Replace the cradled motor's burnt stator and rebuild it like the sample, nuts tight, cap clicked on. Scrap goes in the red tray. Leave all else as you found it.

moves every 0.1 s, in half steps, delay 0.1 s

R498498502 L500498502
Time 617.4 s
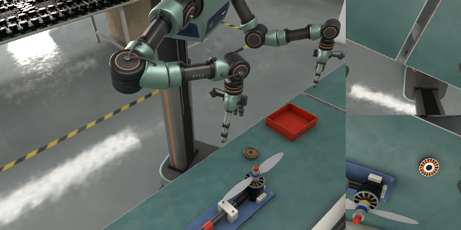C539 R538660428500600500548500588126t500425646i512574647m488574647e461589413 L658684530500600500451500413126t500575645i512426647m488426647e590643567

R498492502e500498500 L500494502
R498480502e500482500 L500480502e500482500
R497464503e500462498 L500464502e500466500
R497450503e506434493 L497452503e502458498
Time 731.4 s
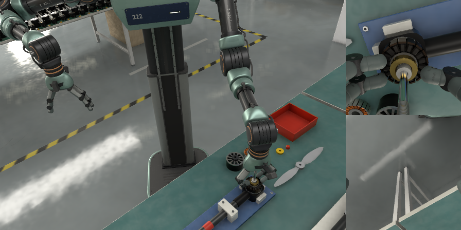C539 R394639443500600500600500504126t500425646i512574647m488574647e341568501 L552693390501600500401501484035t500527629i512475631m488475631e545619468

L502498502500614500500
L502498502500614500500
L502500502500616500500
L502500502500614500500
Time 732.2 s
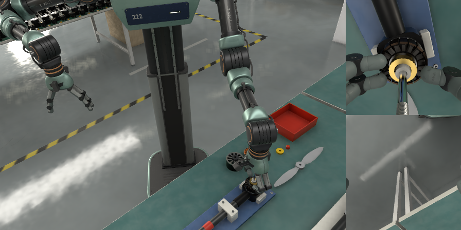C539 R394639443500600500600500504126t500425646i512574647m488574647e341568501 L552693390500600500492500600035t500527629i512475631m488475631e546620468

L502498502500616500500
L500498502500616500500
L502498502500614500500
L502500502500614500500
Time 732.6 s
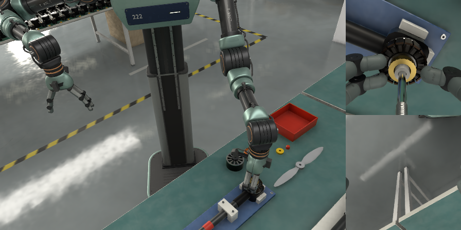C539 R394639443500600500600500504126t500425646i512574647m488574647e341568501 L552693390500600500561500579035t500527629i512475631m488475631e545619468

L502500502500614500500
L502498500500614500500
L500498500500616500500
L502500502500612500500
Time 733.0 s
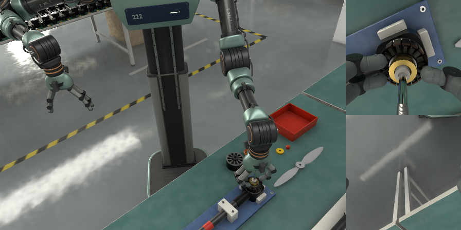C539 R394639443500600500600500504126t500425646i512574647m488574647e341568501 L552693390500600500600500498035t500527629i512475631m488475631e545619468

L501500504500612500500
L502498502500612500500
L502498502500612500500t500494501i500505500m500505500
L502498502500600500500t500493501
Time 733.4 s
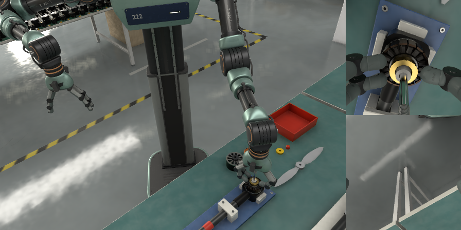C539 R394639443500600500600500504126t500425646i512574647m488574647e341568501 L552694390500600500574500433035t500527629i512475631m488475631e545619468

L502500502500582500500i500505500m500505500
L502498502500548500500t500497500i500505500m500505500
Lt500503500i500505500m500505500
Li500505500m500505500
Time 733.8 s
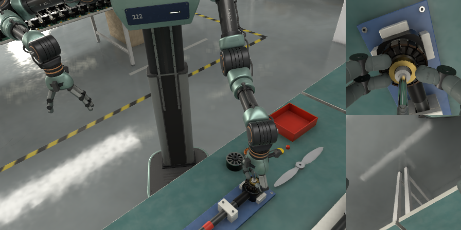C539 R394639443500600500600500504126t500425646i512574647m488574647e341568501 L552694389500600500525500403024t500521630i512480631m488480631e545619468

L500500502500494500500t500503499i500505499m500500499
L500498502500468500500i500505499
L500498500500438500500i500502500
L500498500500412500500t500495499i500502499m500504499
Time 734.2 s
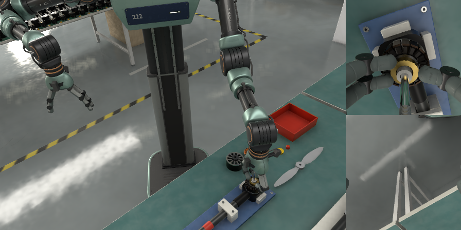C539 R394639443500600500600500504126t500425646i512574647m488574647e341568501 L552694390500600500533500406024t500524630i512485631m488482631e545619468

L500498498500394500500t500491497i500504498m500508498
L500498498498386500500t500489496i500506497m500510497
L500498498498382500500i500507496
L502498498498386500500m500509496
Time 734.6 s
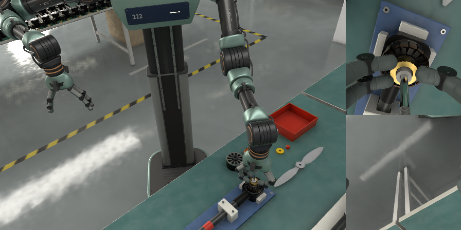C539 R394639443500600500600500504126t500425646i512574647m488574647e341568501 L552694390500600500591500459020t500521629i512486631m488482631e545619468

L502498500500384500500
L502498500500386500500
L504498501500386500500
L504498501500386500500
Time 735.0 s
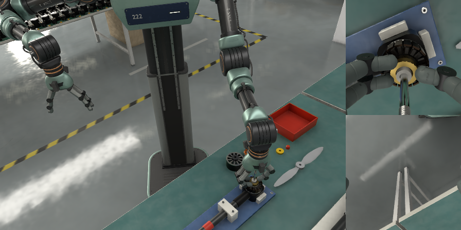C539 R394639443500600500600500504126t500425646i512574647m488574647e341568501 L551694390500600500592500540020t500521629i512486631m488483631e545619468

L504498501500386500500
L506498501500384500500
L505498503500384500500
L505498503500386500500
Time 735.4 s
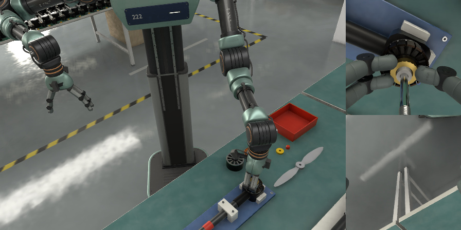C539 R394639443500600500600500504126t500425646i512574647m488574647e341568501 L551694389500600500533500595020t500521629i512486631m488483631e545619467

L505498503500384500500
L505498505500386500500
L505498505500386498500
L505500507500384498500
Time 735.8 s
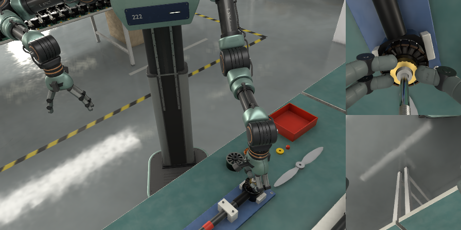C539 R394639443500600500600500504126t500425646i512574647m488574647e341568501 L551693389500600500452500588020t500521629i512486631m488482631e545619467

L503500507500384500500
L503498507500386500500
L503498507500386500500
L500498508500386500500
